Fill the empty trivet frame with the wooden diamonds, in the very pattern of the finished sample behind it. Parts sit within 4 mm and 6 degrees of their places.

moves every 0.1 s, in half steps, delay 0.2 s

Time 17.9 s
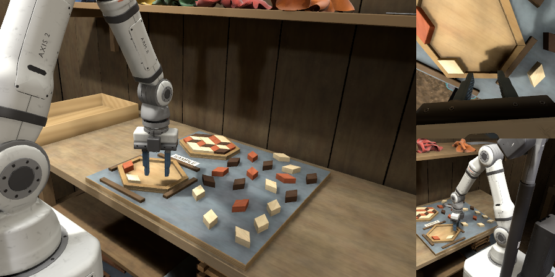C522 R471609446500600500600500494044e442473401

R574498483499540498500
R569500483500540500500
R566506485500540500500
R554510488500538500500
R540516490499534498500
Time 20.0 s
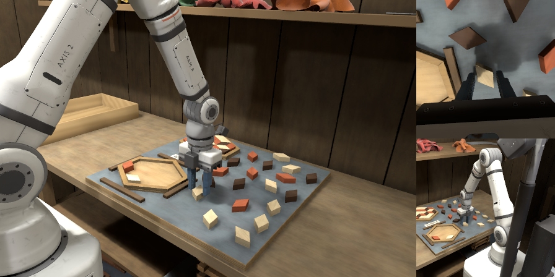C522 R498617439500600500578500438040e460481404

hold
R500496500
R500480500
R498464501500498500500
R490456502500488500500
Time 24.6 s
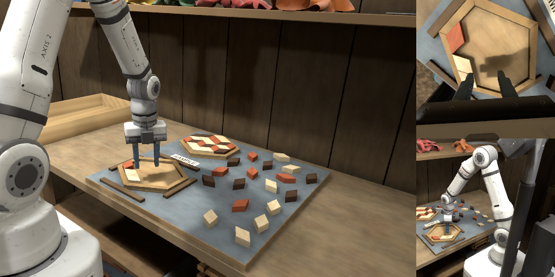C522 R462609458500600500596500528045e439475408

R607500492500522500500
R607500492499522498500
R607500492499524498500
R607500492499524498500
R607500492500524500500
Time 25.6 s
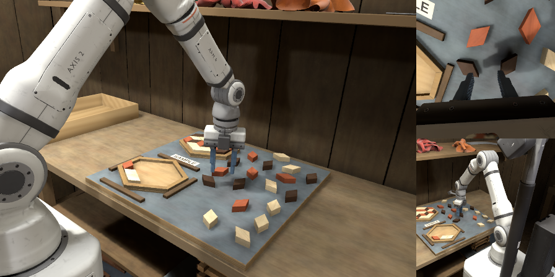C522 R517609454500600500599500487045e467487408

R523512498
hold
hold
hold
R499514503
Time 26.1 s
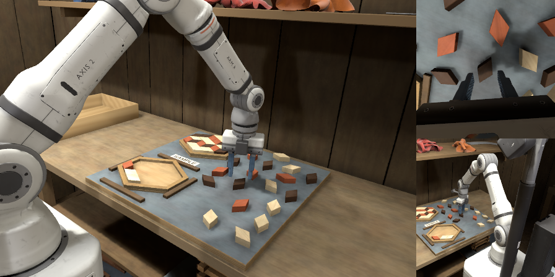C522 R527612453500600500598500479045e473491409

R500528504500500500496
R500530504
R501518502
hold
hold
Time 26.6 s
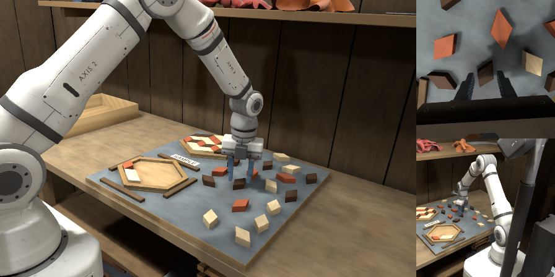C522 R527615453500600500598500479042e475494410

R500500500500500500460
hold
hold
hold
R500496500
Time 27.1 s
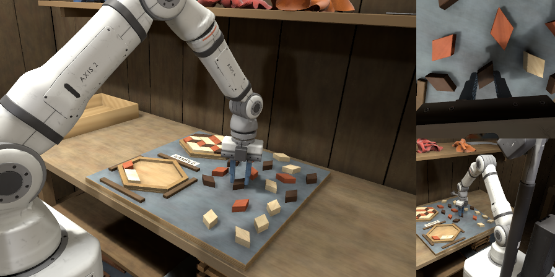C522 R527617453500600500598500479030e475494411

R500480500
R498464501
R487456501
R473458504500504500500
R449470508500508500500
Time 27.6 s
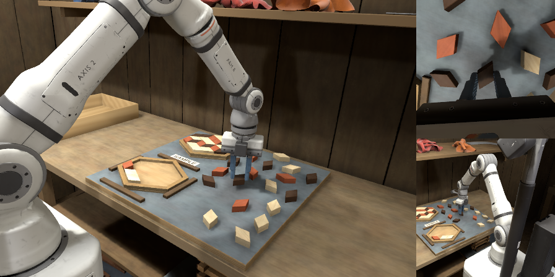C522 R527613453500600500598500479030e474492410

R426482512500512500500
R408494516500516500500
R398498519500516500500
R394500518501516502500
R396500518501518502500
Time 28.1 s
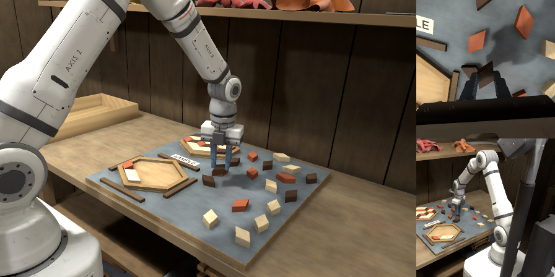C522 R510607456501600500595499470030e464485408

R396500518501518502500
R396500518498516501500
R394500518500516500500
R396500518501518502500
R396500518501518502500
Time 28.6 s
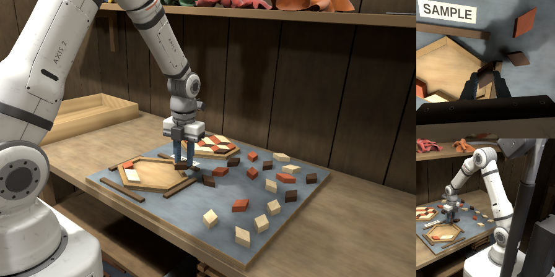C522 R486607461501600500590499457030e450479409

R398500519501516502500
R403502519501516502500
R414504514501514502500
R434508511501510502500
R455510508498508501500
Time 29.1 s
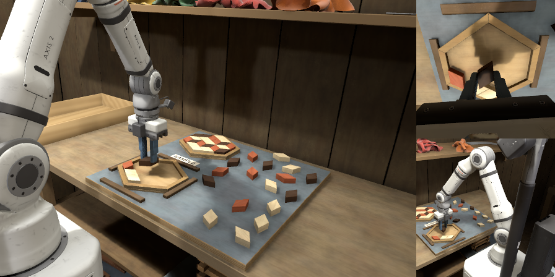C522 R458607465501600500582500443030e438476411

R478508504
hold
hold
hold
hold
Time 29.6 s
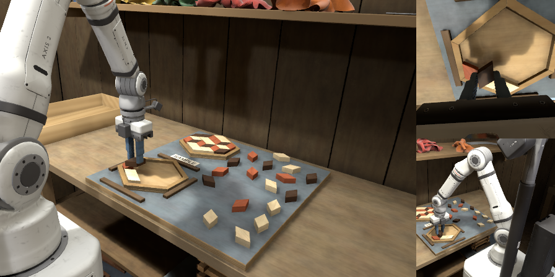C522 R450609467500600499579499439030e433477413

R503504501502500499500
R503510501
R499516498
R494518496
R494514496
R497512497
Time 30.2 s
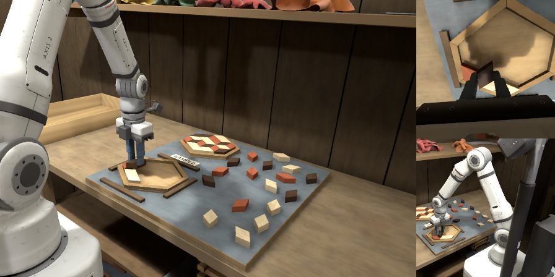C522 R450610467501600500579500439030e434477414

R499510498
R497508499501500502510
R497504499500500500507
R500500500500500500500
R500500500
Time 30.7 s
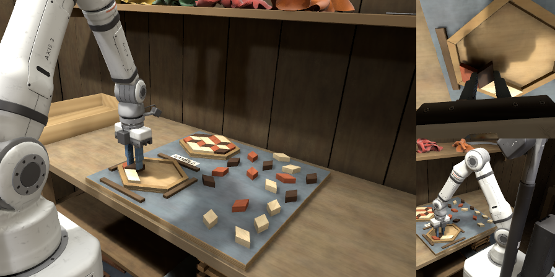C522 R449614466500600500579500439030e434478416

R500498500500500500508
R500488500
R502480499
R513476500
R529478500
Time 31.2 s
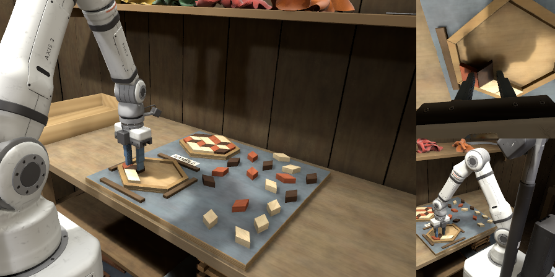C522 R449613466500600500579500439045e434478415

R553484504
R574490503500498500500
R593496505
R602498506500498500500
R606500506
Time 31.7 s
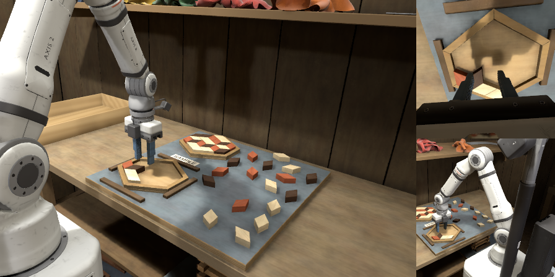C522 R456609467500600500579500439045e438477413

R607500503
R607500503499498498500
R606498506
R606500506
R606500506500498500500
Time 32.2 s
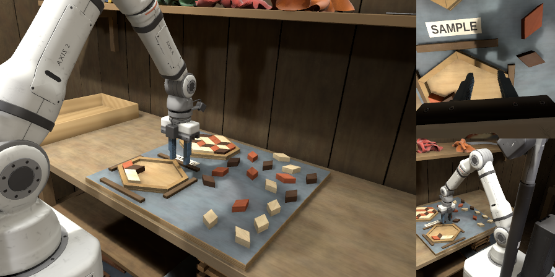C522 R485609468500600500580500440045e451482414

R605500504
R605498504
R605500504
R606500506501498497500
R597504505
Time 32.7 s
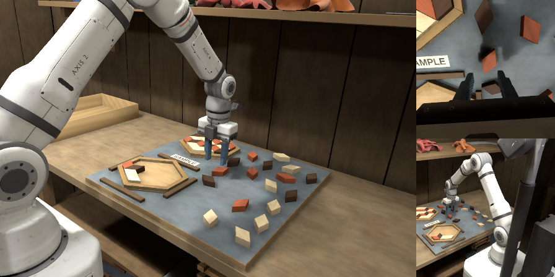C522 R512609469499600500581501442045e465491416

R586508504
R565516503
R547520502
R522514501
R507504501
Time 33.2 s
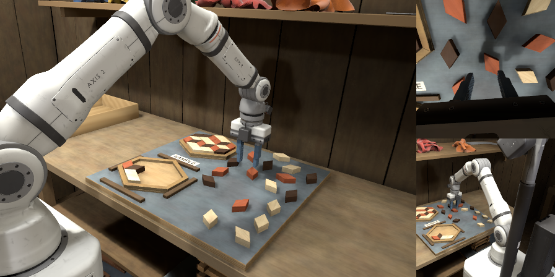C522 R534610470500600500582500442045e477502418

hold
hold
R500512500500498500500
R501524497500498500496
R501526497
